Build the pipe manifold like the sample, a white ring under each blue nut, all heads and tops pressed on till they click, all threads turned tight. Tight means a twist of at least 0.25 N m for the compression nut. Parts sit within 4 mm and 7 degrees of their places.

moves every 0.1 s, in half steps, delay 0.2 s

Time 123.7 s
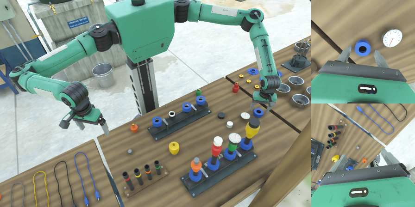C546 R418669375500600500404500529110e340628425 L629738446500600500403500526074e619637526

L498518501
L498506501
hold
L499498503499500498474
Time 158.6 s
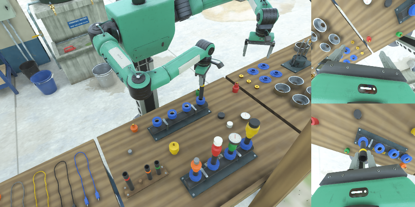C546 R544690462500600500449500414024e468640410 L620669485500600500404500530108e619611578

R497516499
R497508499
hold
hold
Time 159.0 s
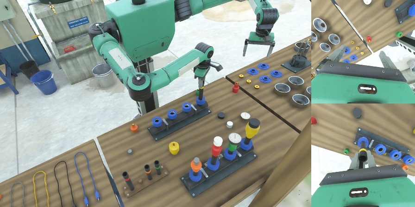C546 R544694463500600500449500414024e467642410 L620669485500600500404500530108e619611578

R497512502
R498526501
R497532499
R496530501
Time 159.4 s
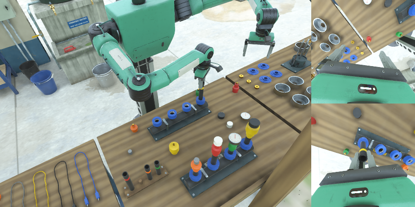C546 R544695463500600500449500414024e467643410 L620669485500600500404500530108e619611578

R496524501
R496518501
hold
hold
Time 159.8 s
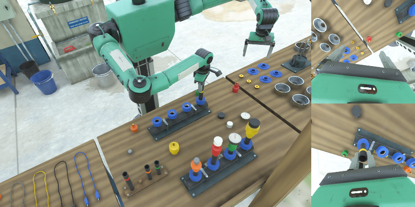C546 R544702463500600500449500414024e467646411 L620669485500600500404500530108e619611578

R498502501
hold
R497498499
hold
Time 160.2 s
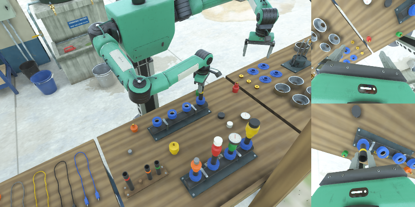C546 R544703463500600500449500414024e466646411 L620669485500600500404500530108e619611578

hold
hold
R497498502499500498540
R497498502500500500540
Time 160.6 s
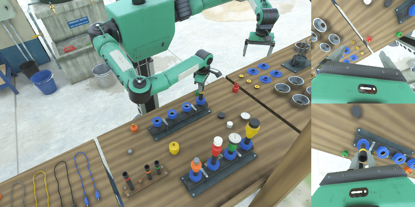C546 R544703463500600500449500414024e466646411 L620669485500600500404500530108e619611578

R496498501500500500533
hold
R498500501
R497508502504500509500
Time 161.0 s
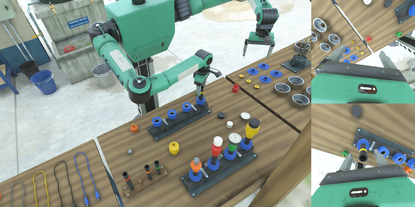C546 R544703463500600500449500414068e466646410 L620669485500600500404500530108e619611578

R495520503512500521500
R496526501521500534500
R494526502524500542500
R494526502526502545500
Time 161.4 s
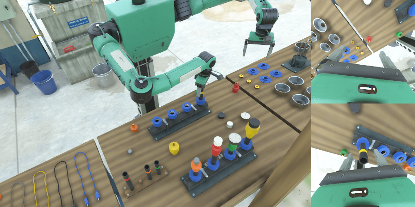C546 R544706463490599506449500414068e468648412 L620669485500600500404500530108e619611578

R492528503526502545500e549520546
R494538502521500534500e543510541
R496548501512500521500e531512534
R494554499504500509500e518520526
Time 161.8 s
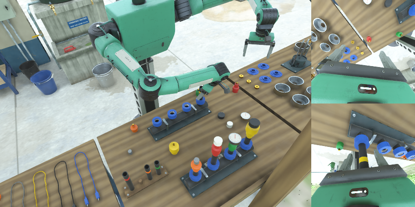C546 R543712463459588525449500414068e476652420 L620669485500600500404500530108e619611578

R496552501501500502494
R497534499
hold
hold
